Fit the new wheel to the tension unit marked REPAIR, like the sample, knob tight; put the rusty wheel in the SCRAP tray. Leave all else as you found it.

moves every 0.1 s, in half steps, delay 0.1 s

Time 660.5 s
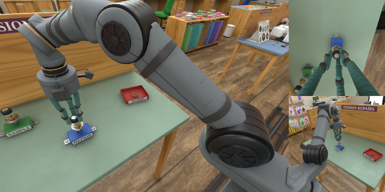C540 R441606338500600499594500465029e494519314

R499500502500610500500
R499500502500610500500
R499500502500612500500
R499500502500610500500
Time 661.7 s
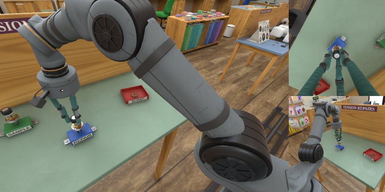C540 R441606338500600500407500463029e492517311

R499500502500610500500
R499500502500612500500
R499500502500610500500
R499500502500610500500
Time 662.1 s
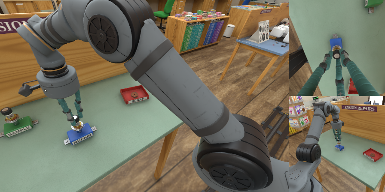C540 R441606338500600501410500544029e491517309

R499500502500612500500
R499500502500612500500
R499500502500610500500
R499500502500610500500
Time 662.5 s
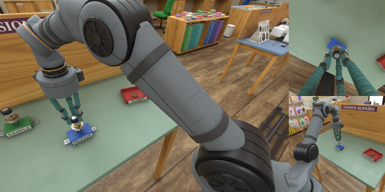C540 R442606338501600500482500598029e490518307

R499500502500612500500
R499500502500602500500
R499500502500564500500
hold
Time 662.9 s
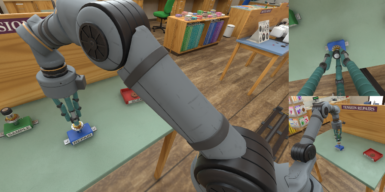C540 R442606338501600500549500587029e489519306

hold
R499500502499500502500
hold
hold
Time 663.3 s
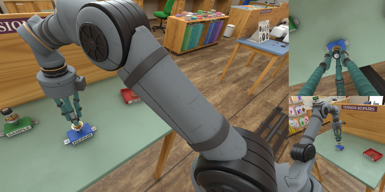C540 R442606338501600500551500586029e489519306

R499500502500488500510
R499500502500470500500
R499500502500436500500
R500500500499404502500
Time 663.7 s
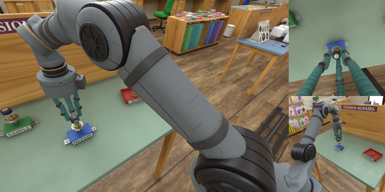C540 R442606338501600500528500596039e490519307

R499500497499390502500
R501500498500388500500
R500500500500388500500
R500500500500390500500
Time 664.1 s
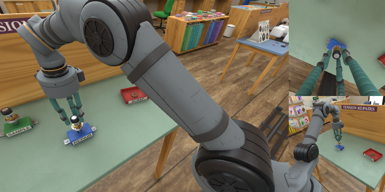C540 R442606338500600501448500586039e491517308

R500500500500390500500
R500500500500388500500
R500500500500388500500
R500500500500388500500
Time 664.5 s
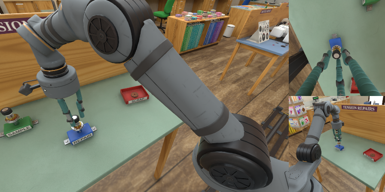C540 R441606338500600501402500519039e492517310

R500500500500388500500
R500500500498390499500
R500500500498390499500
R500500500500390500500
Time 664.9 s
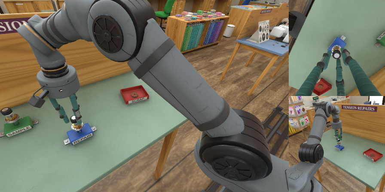C540 R441606338500600500421500439039e493517312

R500500500500390500500
R500500500500390500500
R500500500500390500500
R500500500500390500500
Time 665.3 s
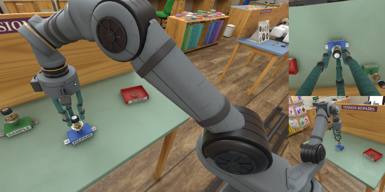C540 R441606338500600500481500402039e493518313

R500500500500390500500
R500500500500390500500
R500502500500390500500
R502502501500388500500
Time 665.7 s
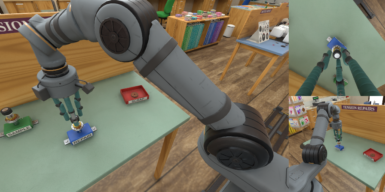C540 R441606338499600500568500427039e494519314

R500500500500390500500
R500498500500388500500
R500500500500390500500
R500500500500396500500
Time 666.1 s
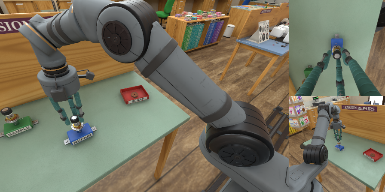C540 R442606338500600500600500491039e494519315

R500500500500434500500
hold
hold
hold
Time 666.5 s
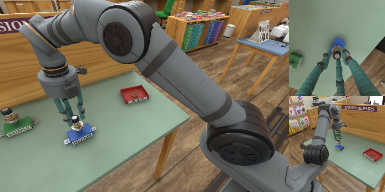C540 R441606338500600500595500530039e495520315

R500500500500512500480
R500500500500530500500
R500500500500562500500
R500500500500594500500
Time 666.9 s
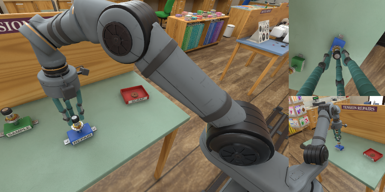C540 R441606338500600499600500507029e494520315

R499500502500610500500
R499500502500610500500
R499500502500610500500
R499500502500612500500
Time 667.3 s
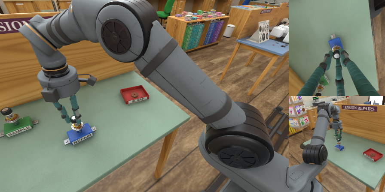C540 R441606338499600500572500431029e494518314

R499500502498612499500
R499500502498610499500
R499500502500612500500
R499500502500612500500
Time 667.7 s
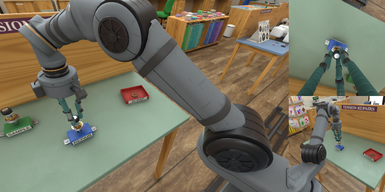C540 R441606338499600500497500400029e494518313

R499500502500612500500
R499500502500612500500
R499500502500610500500
R499500502500612500500
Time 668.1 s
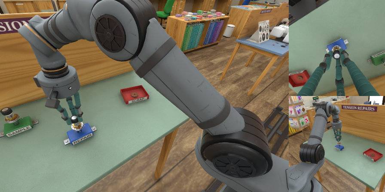C540 R441606338500600500424500435029e493517311

R499500502500612500500
R499500502500610500500
R499500502500610500500
R499500502500612500500
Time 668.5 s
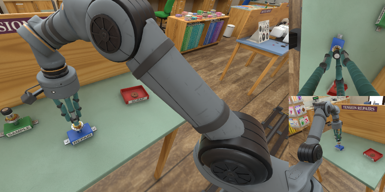C540 R441606337500600501401500513029e492517310

R499500502500612500500
R501500503500610500500
R501500503500612500500
R499500502500612500500
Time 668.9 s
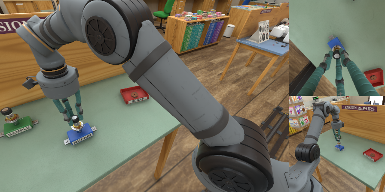C540 R441606338501600501444500583029e491517308

R499500502500610500500
R499500502500612500500
R499500502500610500500
R499500502500602500500
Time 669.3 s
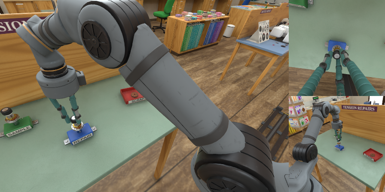C540 R441606338501600500513500599029e490518307

R499500502500566500500
hold
hold
hold
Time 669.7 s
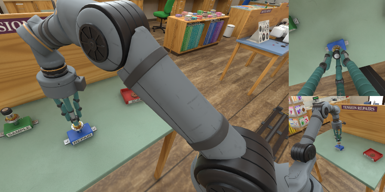C540 R441606338501600500550500586029e489519306

R499500502500488500510
R499500502500470500500
R499500502499438502500
R500502500499410502500
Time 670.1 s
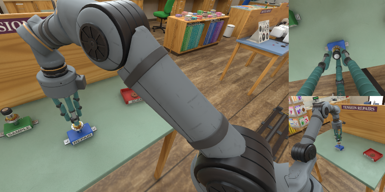C540 R441606338500600500528500596039e490519307

R501500498500396500500
R501500498500392500500
R501500498500392500500
R500500500500394500500
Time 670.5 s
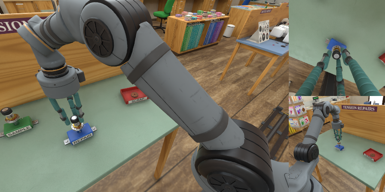C540 R442606338500600500451500587039e491517309

R500500500500394500500
R500500500500394500500
R500500500500392500500
R500500500500394500500
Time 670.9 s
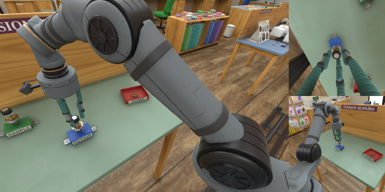C540 R441606338500600501403500526039e492517310

R500500500500394500500
R500500500498394499500
R500500500498392499500
R500500500500392500500
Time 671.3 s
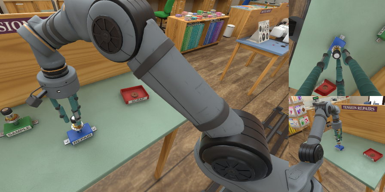C540 R441606338500600500414500449039e492518312

R500500500499394502500
R500500500500394500500
R500500500500394500500
R500500500500394500500
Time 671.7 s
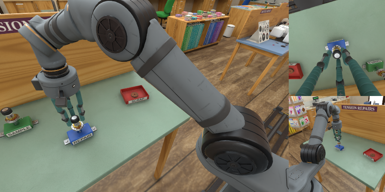C540 R441606338500600501468500405039e493518313

R500500500500392500500
R500500500500392500500
R500500500500392500500
R502500501500394500500
